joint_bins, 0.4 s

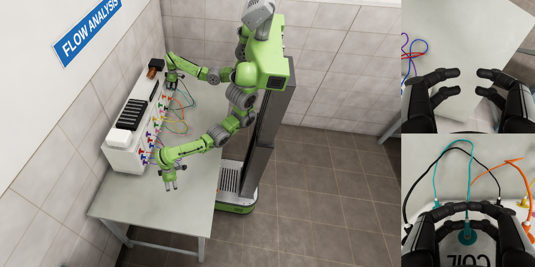R joints 7 3 56 50 130 136 32, 559 -256 174, 4 0 -100, -1 100 0, 0, tips 18 -7 131, 18 5 131, -18 9 130, -18 -13 129. L joints 46 -15 76 50 124 144 11, 373 497 194, 0 -1 -100, -40 92 -1, 26, tips 18 21 131, 18 -21 130, -18 -21 131, -18 21 131. Torso joints 847. Base. Camera 125 1012 1284, 11 -62 -78, -98 -18 0

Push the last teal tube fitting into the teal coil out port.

126 147 114 119 133 118 136 0 128 128 128 128 128 128 128 128 128 128 128 128 127 130 126 127 128 127 129 53 128 128 128 128 128 128 128 128 128 128 128 128 128 128 128 128
